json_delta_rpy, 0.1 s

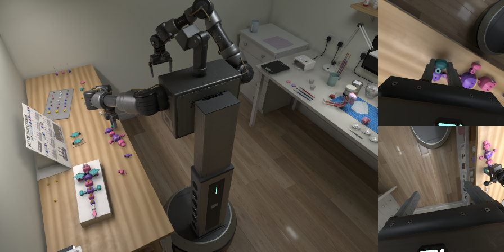R 455 34 417, 0 0 -100, 0 100 0, 110. L 567 370 35, 0 0 -100, -97 -26 0, 29. Base. Camera -897 548 1299, 65 -34 -68, -46 -89 0

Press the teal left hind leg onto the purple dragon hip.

{"left": {"position": {"x": 0.3, "y": 0.0, "z": -2.9}, "grip": 0.00}}
